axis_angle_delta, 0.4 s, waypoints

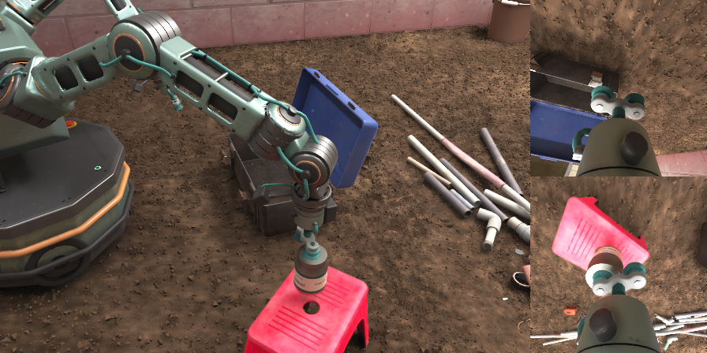R 397 -779 342, -1 -1 -100, 30 95 -1, 0. L 502 22 285, 32 -15 -94, 30 95 -5, 40. Camera 10 -1189 904, 47 66 -58, 82 -58 0

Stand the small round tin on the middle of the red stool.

right position: -1.3 -2.0 -1.7; rotation: 0.91 -0.41 -0.07 0.8
left position: 0.0 0.0 0.0
